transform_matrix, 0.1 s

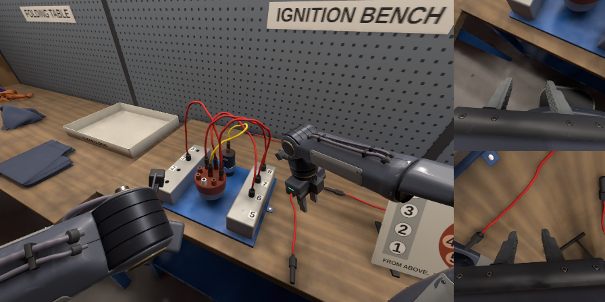R 416 -242 973, -7 -32 -95, 59 -78 21, 38. L 269 158 1042, 42 23 -88, 0 -97 -26, 54. Base. Camera 58 1 1433, 80 1 -60, 1 -100 0
right matrix: 0.805 0.589 -0.073 0.416 0.542 -0.779 -0.315 -0.242 -0.243 0.214 -0.946 0.973; gripper: 0.038
left matrix: 0.908 0.003 0.419 0.269 -0.105 -0.966 0.234 0.158 0.406 -0.257 -0.877 1.042; gripper: 0.054
base: 0.000 0.000 0.000

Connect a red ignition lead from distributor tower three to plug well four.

right matrix: 0.713 0.701 -0.012 0.442 0.648 -0.665 -0.371 -0.252 -0.268 0.257 -0.929 0.979
left matrix: 0.936 0.002 0.352 0.265 -0.092 -0.964 0.248 0.134 0.339 -0.265 -0.903 1.034
